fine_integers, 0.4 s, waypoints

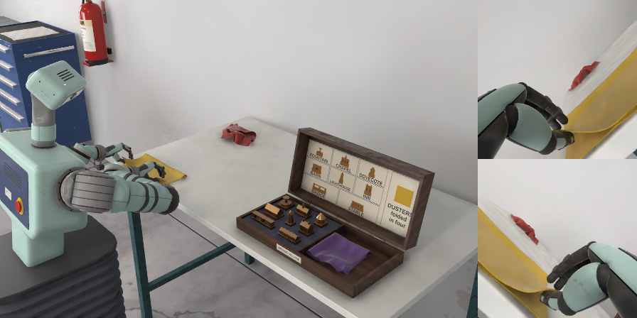R 500 139 30, 62 1 -79, 79 1 62, 12, tips 13 27 104, 17 51 105, 3 52 105. L 498 360 30, 61 0 -79, -79 -1 -61, 10, tips 13 -28 105, 17 -51 105, 3 -51 106. Base. Camera -407 -1420 953, 58 69 -43, 76 -65 -3
49955,13864,2999,18310,18460,6445,1159,1287,2716,10407,1748,5109,10498,309,5161,10508,49786,35950,3024,-18463,18337,-6311,1047,1265,-2783,10464,1740,-5087,10540,341,-5094,10552,0,0,0

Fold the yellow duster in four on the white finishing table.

49657,13799,3227,18313,18455,6443,2532,1279,1891,10406,1745,5976,10501,308,5993,10510,49442,36015,3246,-18477,18328,-6332,2357,1257,-1871,10463,1747,-5914,10562,340,-5927,10549,-2,9,2
